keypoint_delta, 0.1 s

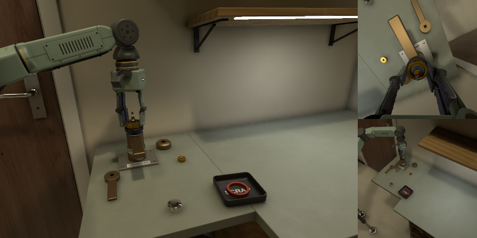R -147 201 632, 0 100 0, -98 0 19, 45. Camera 339, -1 31 95, 100 4 0

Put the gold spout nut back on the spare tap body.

R500500500510500498490500502
